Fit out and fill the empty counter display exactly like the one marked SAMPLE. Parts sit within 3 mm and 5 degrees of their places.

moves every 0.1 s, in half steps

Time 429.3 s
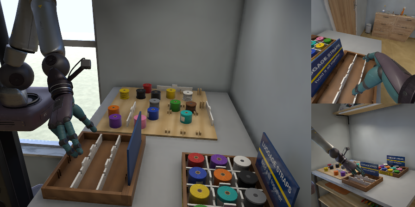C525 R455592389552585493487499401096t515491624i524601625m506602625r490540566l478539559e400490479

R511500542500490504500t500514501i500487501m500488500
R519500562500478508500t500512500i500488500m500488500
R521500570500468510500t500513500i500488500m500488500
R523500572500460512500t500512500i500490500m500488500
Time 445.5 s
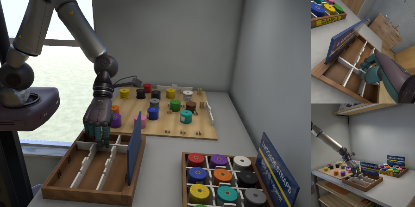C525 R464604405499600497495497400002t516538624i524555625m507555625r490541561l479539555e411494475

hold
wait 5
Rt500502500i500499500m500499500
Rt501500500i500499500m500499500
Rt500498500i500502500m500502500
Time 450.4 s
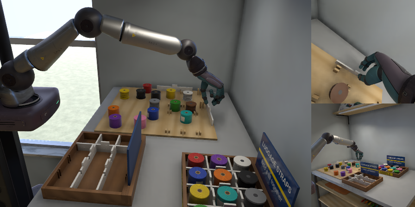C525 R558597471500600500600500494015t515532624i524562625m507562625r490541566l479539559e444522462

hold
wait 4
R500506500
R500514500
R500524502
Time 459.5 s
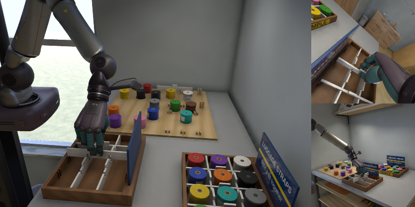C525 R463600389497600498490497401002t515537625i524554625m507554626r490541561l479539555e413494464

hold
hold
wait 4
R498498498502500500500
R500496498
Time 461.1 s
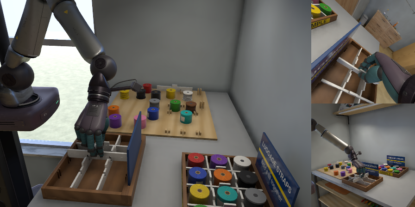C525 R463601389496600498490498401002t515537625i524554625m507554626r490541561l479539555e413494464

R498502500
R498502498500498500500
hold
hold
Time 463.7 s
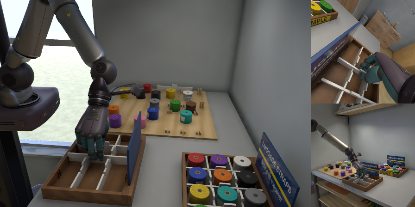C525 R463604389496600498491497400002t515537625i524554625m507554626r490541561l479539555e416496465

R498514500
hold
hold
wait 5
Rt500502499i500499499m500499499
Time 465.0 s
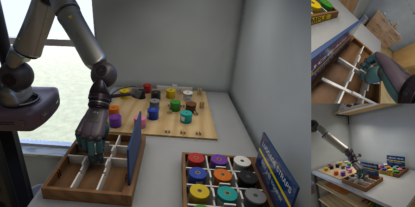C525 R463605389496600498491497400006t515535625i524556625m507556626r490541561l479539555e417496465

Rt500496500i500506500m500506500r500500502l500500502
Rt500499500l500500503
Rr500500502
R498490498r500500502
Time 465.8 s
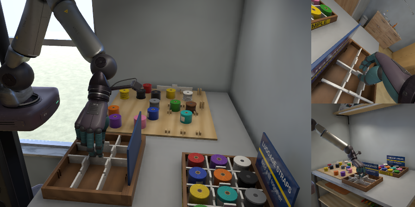C525 R463598389496600497491497400015t515532625i523562625m507562626r490541565l478539559e413494465

R525434570500486502500
R537454597500474502500
R544474609500462502500
R539486603498454502500
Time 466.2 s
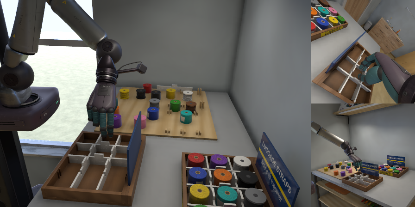C525 R469591403496600497504497400015t515532625i523562625m507562626r490540566l478539559e405490468

R533494592498450504500
R531496584498450502500
R527498578498450504500
R527498576498448502500
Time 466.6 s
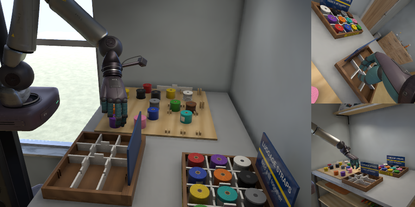C525 R475590416495600494531496405015t515532625i523562625m507562626r490540566l478539559e399488470

R527500576498448502500
R527500574498448502500
R527500574498448502500
R527500574496448500500
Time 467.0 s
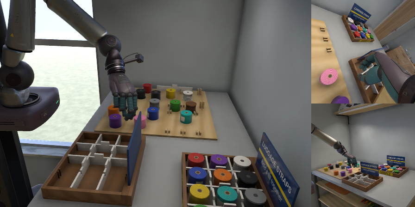C525 R479591427495600491556495417015t515532625i523562625m507562626r490540566l478539559e395487471

R527500574496448500500
R527500576496448500500
R525500574498450500500
R527498574498448500500
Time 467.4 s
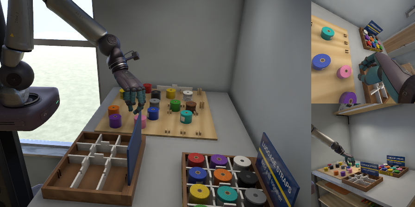C525 R484591439498599488577494436015t515532625i523562625m507562626r490540566l478539559e393487471

R527498574498448500500
R527500574496448500500
R525500574496450500500
R525500574496450498500
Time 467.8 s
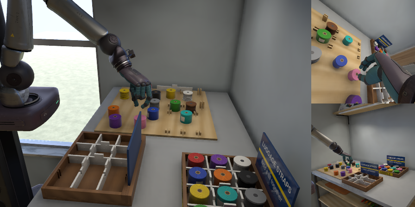C525 R489591450501599486591493460015t515532625i523562625m507562626r490540566l478539559e392486471

R525500572498450498500
R527498572498448498500
R527498572498448498500
R527498572496448498500
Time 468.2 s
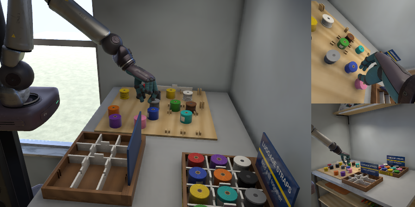C525 R494591462506599485599492486015t515532625i523562625m507562626r490540566l478539559e393487470

R527500572498448498500
R525500572498448498500
R525500572498448498500
R527500572498448496500
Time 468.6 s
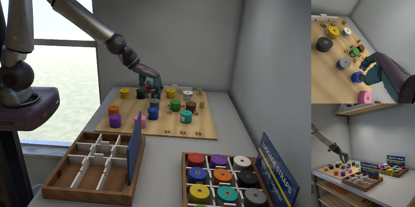C525 R498591473510598486599492514015t515532625i523562625m507562626r490540566l478539559e397487466

R527500572498450496500
R527500572498450496500
R525498572498450496500
R525498572500448496500
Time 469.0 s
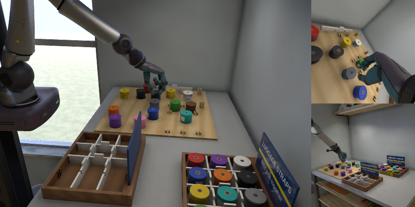C525 R503591484515598487591491540015t515532625i523562625m507562626r490540566l478539559e402490458

R525498572500448496500
R527498572500448496500
R527496572500448496500
R527498572500448496500
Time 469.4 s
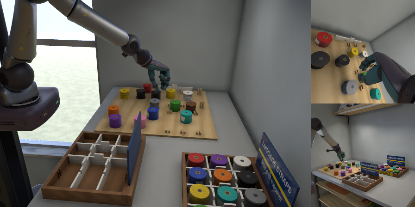C525 R508592496520598492576490564015t515532625i523562625m507562626r490540566l478539559e411495446

R527498570500448496500
R527498570502448496500e579582429
R527498570502450496500e581590437
R527498570502450496500
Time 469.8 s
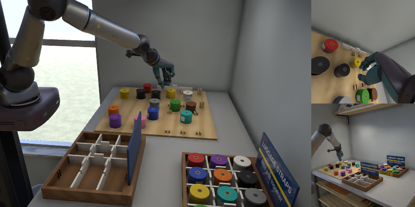C525 R513591507523597498556489582015t515532625i523562625m507562626r490540566l478539559e423507435

R527498570502450494500
R527498572502448494500
R529500576502448496500
R533502582502452496500
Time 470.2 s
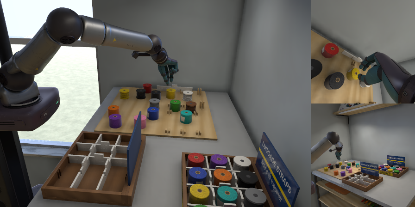C525 R518591519525597505531487594015t515532625i523562625m507562626r490540566l478539559e435522430

R535506590502456496500
R535508592502464496500
R531512586500472498500
R525514570500482500500
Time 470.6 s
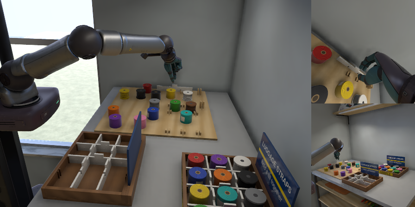C525 R524593533525596510512487598015t515532625i523562625m507562626r490540566l478539559e446535437

R519518552500490500500
R510516532
R506510518
hold
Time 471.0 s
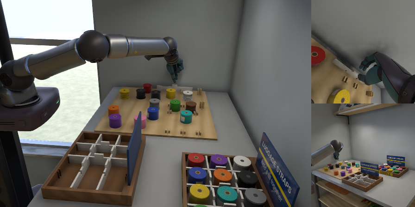C525 R526595538525596511509487599015t515532625i523562625m507562626r490540566l478539559e450539444

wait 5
R498496498
R498496496
hold
hold
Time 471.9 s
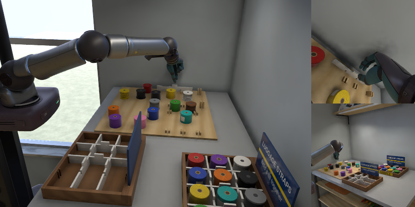C525 R526595538525596511509486599015t515532625i523562625m507562626r490540566l478539559e451539444

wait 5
R498504500
R498512500
R498524500
R498530500502500498500
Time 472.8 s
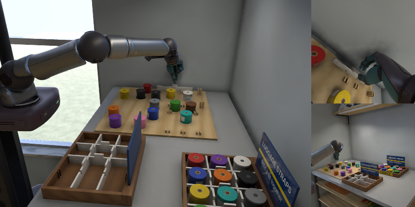C525 R526597538525596511509486599015t515532625i523562625m507562626r490540566l478539559e451540444

R498534498
R496532498
R498528498
R498520498
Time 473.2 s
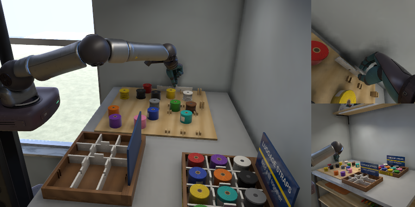C525 R526602538526596512509486599015t515532625i523562625m507562626r490540566l478539559e452542443

R498512498
hold
hold
hold
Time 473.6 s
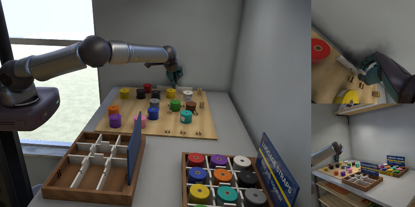C525 R526604538526596512509486599015t515532625i523562625m507562626r490540566l478539559e452543443

Rt500506499i500495500m500494499
hold
Rt500505500i500495500m499494500
Rt500503500i500495500m499495500
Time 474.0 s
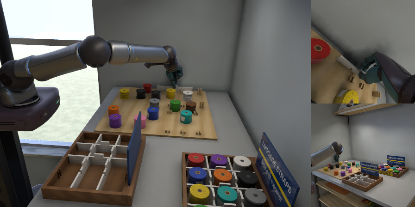C525 R526604538526596512509486599004t515537624i523556625m506556626r490540566l478539559e452543443

Rt500503500i500495500m500495500
Rt500499500i500495500m500500499
Rt501505499i500499499m500499499
Rt501506498r500500498l501501498
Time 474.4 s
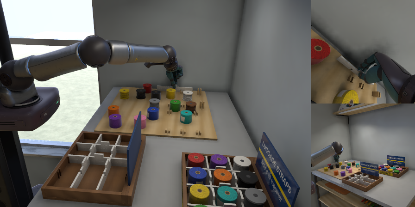C525 R526604538526596512509486599002t515537625i524554626m506555625r490540565l478539559e452543443

Rt501508498i499499499m500497499r500500497
Rt500505498l501501498
Ri499497499m500496499r500500497l500501498
Rr500501498
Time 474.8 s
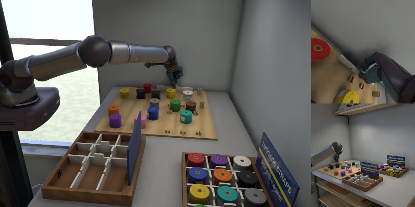C525 R526604538526596512509486599002t515537624i523554626m507554625r490540562l479540556e452543443

hold
hold
R498480498
R498462496
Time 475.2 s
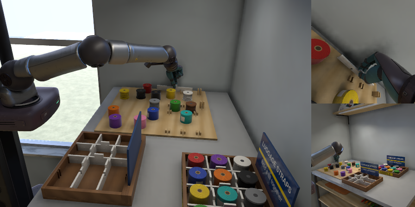C525 R526603538526596512509486599002t515537624i523554625m507554625r490541561l479540555e452543443

R490438484
R477428464e478464468
R457430433e461456435
R441442403498500500500e445454407
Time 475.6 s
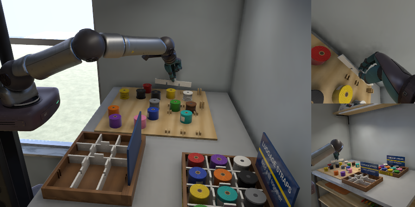C525 R523593533526596512509486599002t515537624i523554625m507554625r490541561l479540555e448537439

R428456381
R422468371
R420476367498500502500
R418480365
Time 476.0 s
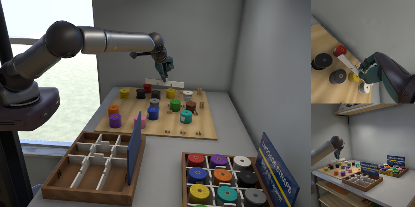C525 R511588513526596511509487599002t515537624i523554625m507554625r490541561l479540555e436530422

R416482365496498502500
R416482365
R416484365
R418484367496500500500
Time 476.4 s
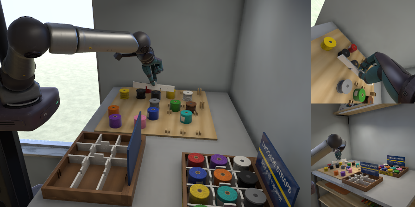C525 R498585493526596509509488599002t515537624i523554625m507554625r490541561l479540555e420527407

R418484367e385504418
R418484367496500502500e381508426
R418484365
R418482365496498502500
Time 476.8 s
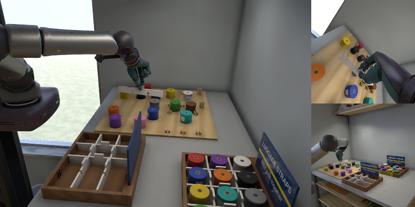C525 R485583472525596508509490599002t515537624i523554625m507554625r490541561l479540555e401527395

R418482367
R418482367
R418484367498500502500
R420484365496500502500
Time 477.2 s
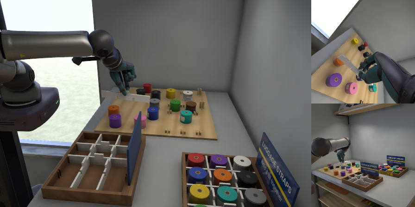C525 R472580452525597507508491599002t515537624i523554625m507554625r490541561l479540555e381530388

R422486363
R430488359
R440492355498498500500
R452496351496498500500e434538487
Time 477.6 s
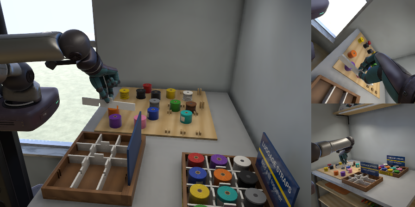C525 R461579430525597505508492599002t515537624i523554625m507554625r490541561l479540555e365534386

R466502348
R478508346496500502500
R492516344
R504520346496500502500
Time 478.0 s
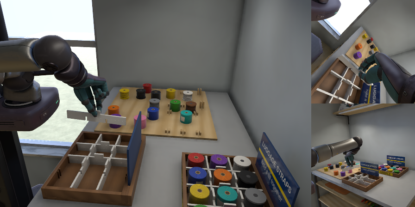C525 R457580407525597504508494600002t515537624i523554625m507554625r490541561l479540555e359540384

R514526348t501505499i500499500r500500499l500500499
R518530354
R520534366e550536485
R518540382e552538485
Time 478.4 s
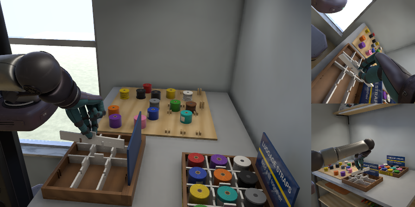C525 R460584384525597503508495600002t516537624i524555626m507554625r490541560l478540555e365544381

R515548408e544538487
R511554434e532536490
R505552462e520530492
R502546482498500500500
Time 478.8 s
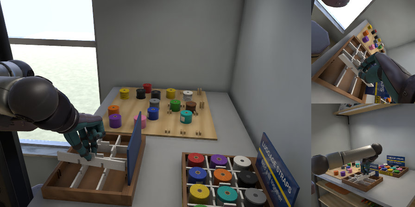C525 R461592373524597503508495600002t516537624i524555626m507554625r490541560l478540555e370550379

R500530494
hold
hold
hold
hold
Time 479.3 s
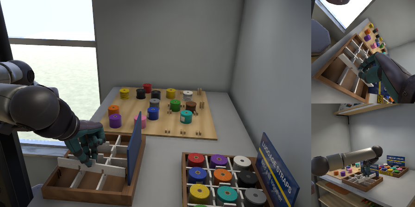C525 R461596373524597502508496600002t516537624i524555626m507554625r490541560l478540555e370552379

hold
hold
R498498504
R498498506t499505499i500497499
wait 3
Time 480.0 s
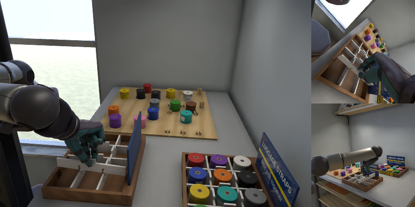C525 R461596373524597502508496600002t515537625i524554626m507554626r490541560l478540555e370552379

R500500502
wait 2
Ri499498499l501499500
R498498502
hold
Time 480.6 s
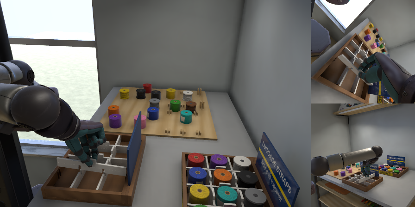C525 R461596373524597502508496600002t515537625i524554625m507554626r490541560l479540555e370552379

hold
Rl501499500
Rm500498499
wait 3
R498500502498498496500
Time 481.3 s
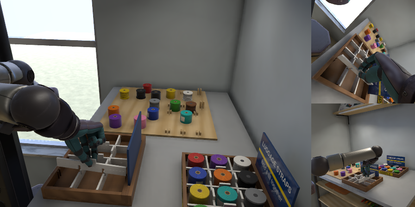C525 R461596373524597502508496600002t515537625i524555625m507554626r490541560l479539555e370552379

R496502504498496494500
R496502504498494490500
R496504506498492490500
R498504504
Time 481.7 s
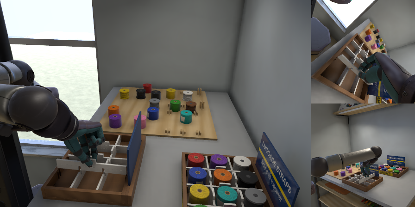C525 R461596374528596502505496600002t515537625i524555625m507554626r490541560l479539555e369553379

R498506504
R498506502
R498508502
R498508502
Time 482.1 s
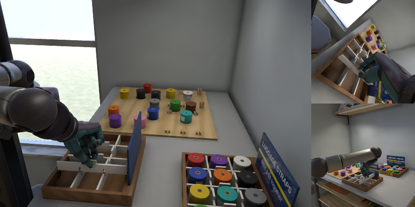C525 R461597374529596502503497600002t515537625i524555625m507554626r490541560l479539555e368553379

R498508502
hold
hold
hold
